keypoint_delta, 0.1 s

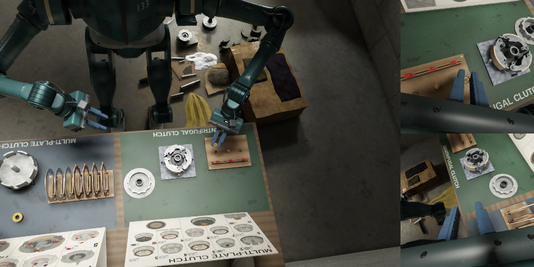R -188 1011 430, 66 75 -1, -1 -1 -100, 29. L 202 1127 418, -24 77 -59, -93 -1 38, 11. Base. Camera 2036, 12 92 37, 99 -13 0

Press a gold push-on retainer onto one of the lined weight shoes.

R500500500 L450497499510501496490501504 B500500500
